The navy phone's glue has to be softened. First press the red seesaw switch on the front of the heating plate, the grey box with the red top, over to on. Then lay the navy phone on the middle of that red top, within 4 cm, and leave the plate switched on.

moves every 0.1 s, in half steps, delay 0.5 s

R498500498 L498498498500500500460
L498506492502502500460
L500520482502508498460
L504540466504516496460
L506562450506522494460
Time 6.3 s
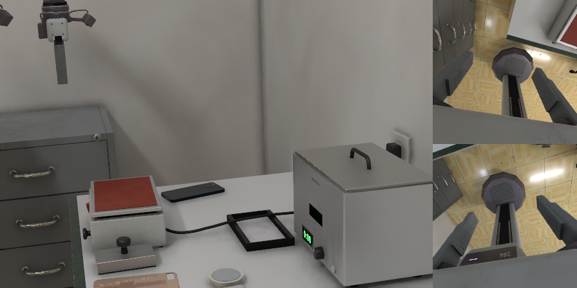C515 R378559588500600501522501403104e390475527 L402569677500600500522500403104e350485708

L508574438508526494460
L510578432508530492460e566528458
L510580432508530492460e566528452
L510580434508528492460
R496498500 L510580434506530490460
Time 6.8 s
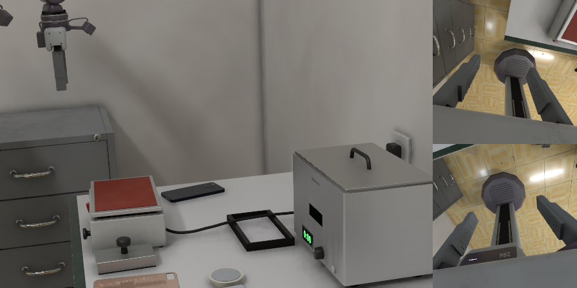C515 R378559588500600500522500403104e390475527 L402574673501600502516501401079e353487707

L510578436506530490466
L510580434504530490500
L512580436504528490500e556556436
L514580436504528488500
L514582434504528488500
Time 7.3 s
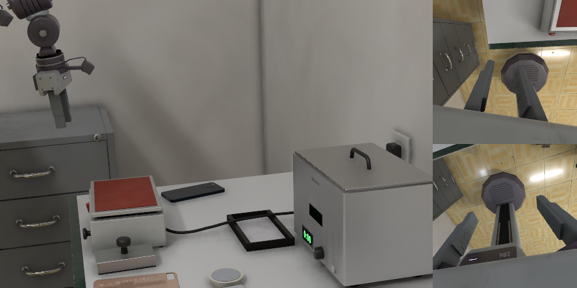C515 R378559588500600500522500403104e390475527 L405598655510599509488510401030e371495695

L516580438504528488500
L518582442502528488500e532588452
L516568454502524490500e520582476
L514548474500516494500
L510526488500508496500
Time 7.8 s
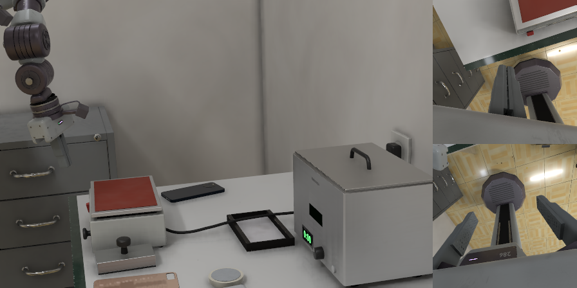C515 R378559588500600500522500403104e390475527 L409617639520598509465516407000e386509678

hold
hold
hold
hold
L498498502
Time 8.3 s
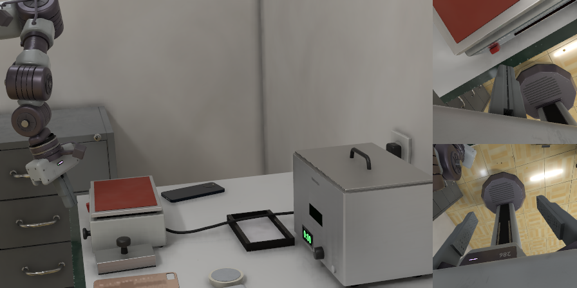C515 R378559588500600501522501403104e390475527 L414637625530595506447521418000e394529667

hold
L496498502
hold
L498498502
hold
L500498502
L510500502
L520502504500502500500
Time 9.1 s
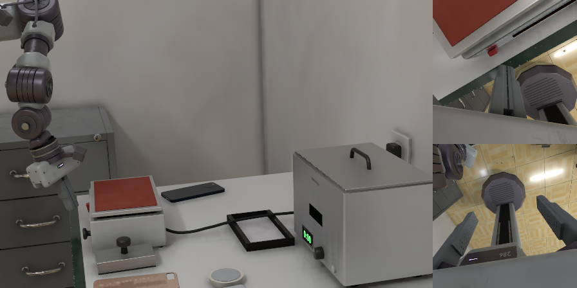C515 R378559588500600501522501403104e390475527 L414638625530595506447522418000e394530666

L522500506
L518494506
L514490502
L518488504
L516488502
L516488502
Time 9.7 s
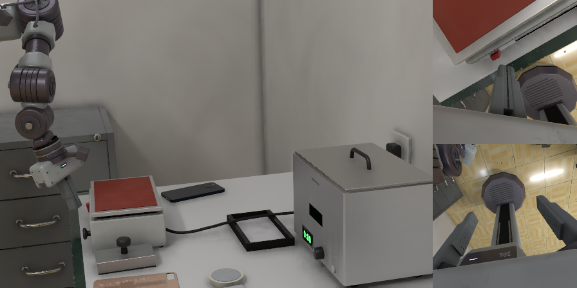C515 R378559588500600501522501403104e390475527 L415638625530595506447522418000e394531667

L514492502
hold
hold
L502496500
L492484500500498498500
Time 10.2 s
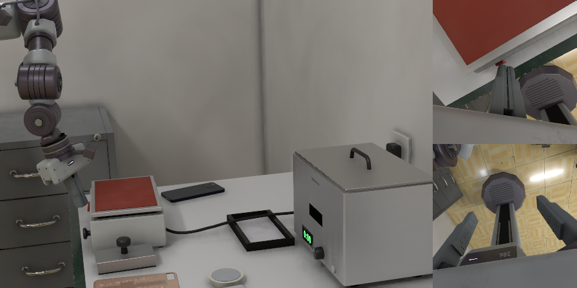C515 R378559588500600501522501403104e390475527 L419637626529596506446521419000e393530668

L482466500498494498500
L476440508496484498500e490450514
L482418518494474500540e484436520
L510416536492468500540e478440536
L542430552492466500540
L570450562492466498540
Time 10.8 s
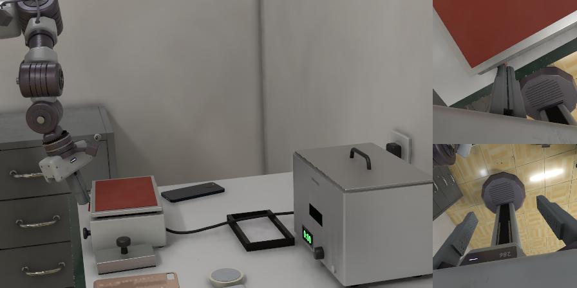C515 R378559588500600501522501403104e390475527 L420635626530595506446522418000e393528669

L580466559492466498540
L586474559492466496540
L588480557492466496540e498506508
L588486557494468496540e504510496
L588490557494468494540e510520488
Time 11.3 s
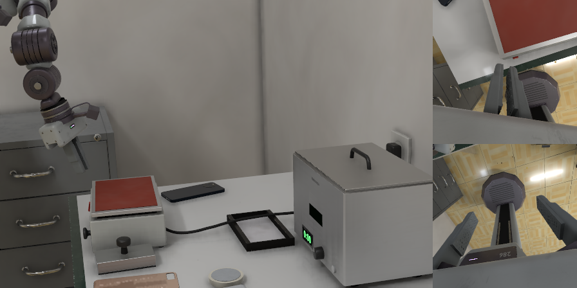C515 R378559587500600501522501403104e390475527 L422617633530595507467517407012e389514676

L590500557494466494500e516530478
L588512557494468494500e522540466
L586526553494468492500e526558458
L580544549496468492500e528584446
L562566540496468492500
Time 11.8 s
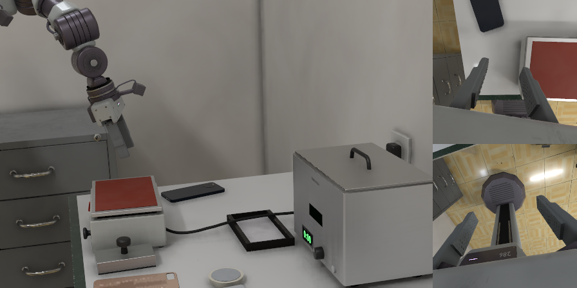C515 R378559588500600500522500403104e390475527 L445610649529595509498510401057e387515681

L544580530496468492500
L522568516498476492500
L506548504500486494500
L498524500502492496500
hold
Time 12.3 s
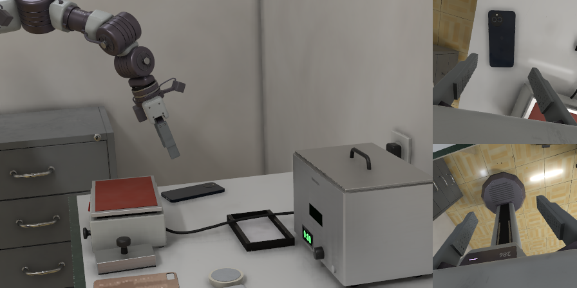C515 R378559588500600500522500403104e390475527 L467614663530595512525504403088e392527673

hold
hold
hold
hold
L492500498
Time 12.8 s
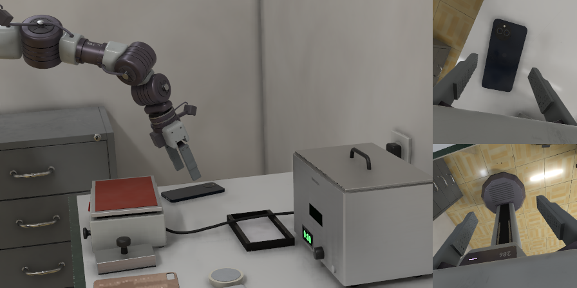C515 R378559588500600501522501403104e390475527 L476630668532593517546500411088e395544661

hold
hold
hold
L492510502
L492526502
L492540500498500500500
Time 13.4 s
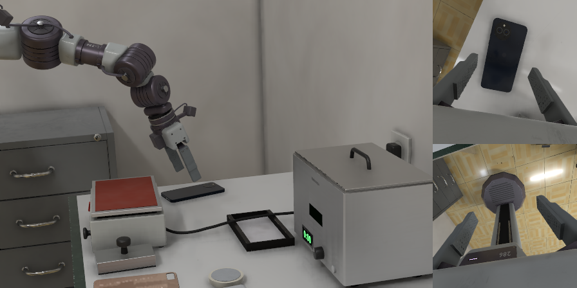C515 R378559588500600501522501403104e390475527 L476631668532593517546500411088e395544662

L494546500
L494536500
L494522500500500500460
L494510500500500500460
L494506500500500500460
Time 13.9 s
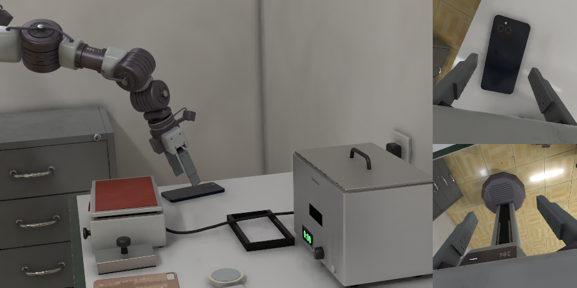C515 R378559588500600501522501403104e390475527 L475635668532593517546500411088e394546661

L494502500500500498460
L492498500500500498460
L492496500500500500490e500498504
L492496502500500500490
L494496500500500500490
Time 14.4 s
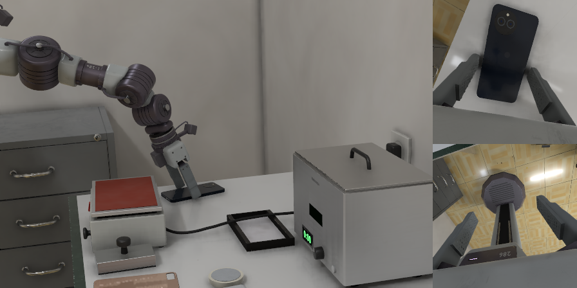C515 R378559588500600501522501403104e390475527 L475642668531594516546500411084e394555655

hold
hold
hold
hold
hold
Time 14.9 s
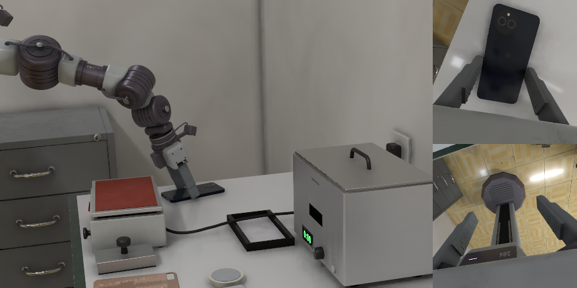C515 R378559588500600500522501403104e390475527 L475643668532593516546500411071e394555655

hold
L490494502
hold
hold
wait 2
L492480498500502500500
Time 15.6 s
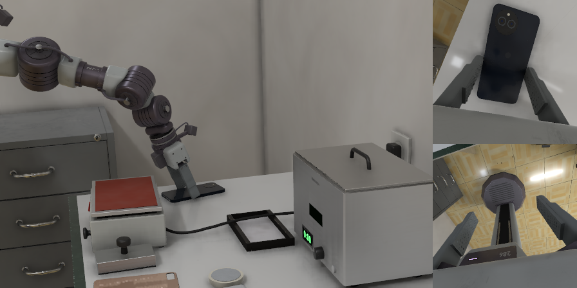C515 R378559588500600501522501403104e390475527 L475643668532593516546500411071e394555654

L492464498500506500500
L492448496500518498500
L488444490500530500500
L488438484500536500500
L486442478500538500500e490444542
L484446472500540500500
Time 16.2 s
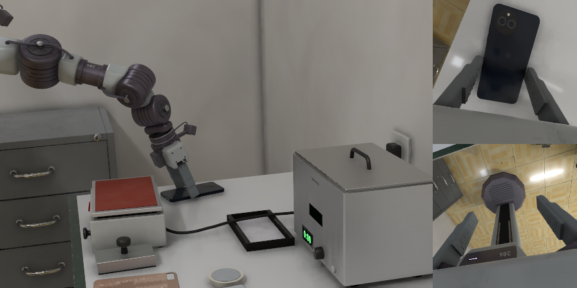C515 R378559588500600501522501403104e390475527 L475642668531594516546500411071e394553657

L482450466500540500500
L478456460498538500500
L476458460498538500500
L474462456500538500500
L472466452500538500500
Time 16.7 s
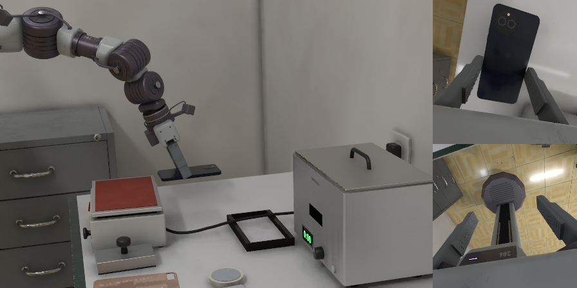C515 R378559588500600501522501403104e390475527 L473628665535593508521500402071e392538674

L472472450500538500500
L470476448500538500500e496478500
L470480448500538500500e498480496
L468484446500540500500e498480494
L466486446500540500500
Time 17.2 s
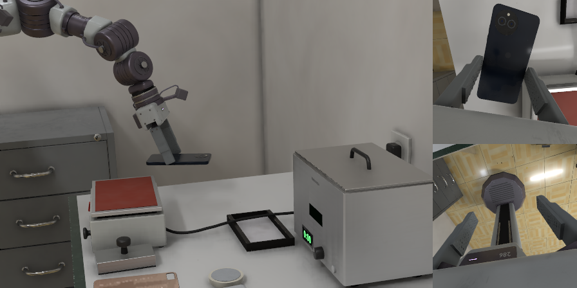C515 R378559588500600500522501403104e390475527 L468616655535593494485500401071e389527681

L466488446500538500500
L468488446498538500500
L466490446498538500500
L466494446500538500500
L466496448500538500500
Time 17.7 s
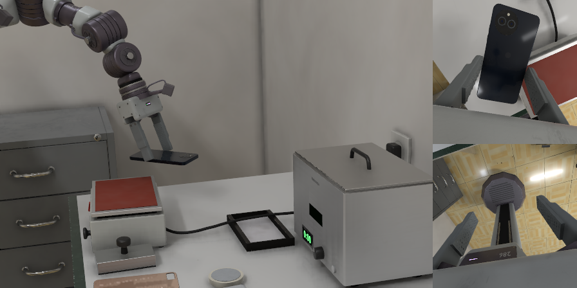C515 R378559588500600501522501403104e390475527 L461611641531593483451500413071e388520682

L466500446500538500500
L466506448500538500500
L468518454500538500500
L472528464498536500500
L482528478498528500500e510516478
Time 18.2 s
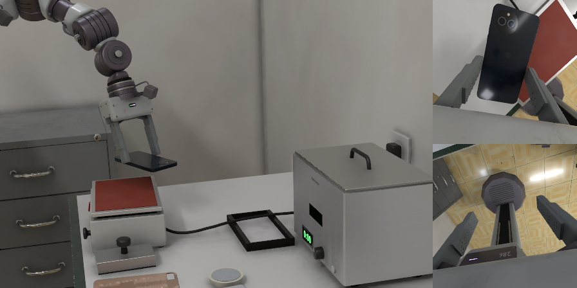C515 R378559588500600501522501403104e390475527 L453609628524593473425500433071e388518680

L490522490500520498500
L496510498500510498500
hold
hold
hold
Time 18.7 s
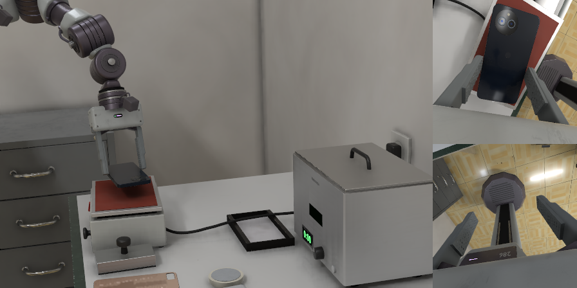C515 R378559588500600501522501403104e390475527 L444613614512593466406500467071e390519674

hold
hold
L502498500
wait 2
L498498500
hold
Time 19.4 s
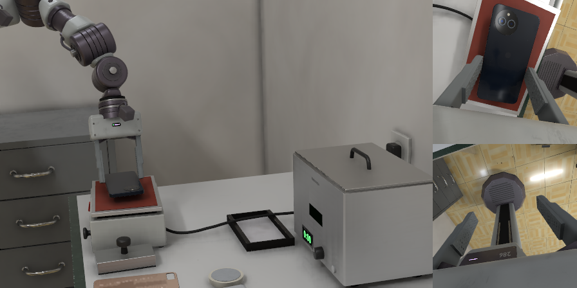C515 R378559588500600501522501403104e390475527 L443616612509593465403500476071e391520672

hold
L498506502
L498514502
L498516500
L498512500500500500511
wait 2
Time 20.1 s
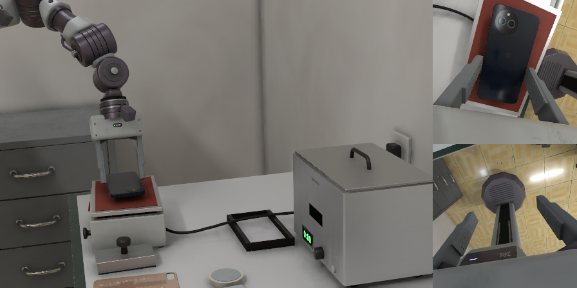C515 R378559588500600501522501403104e390475527 L444617612509593465403500476071e391521671

hold
hold
hold
L498480500
L496458502500500500522
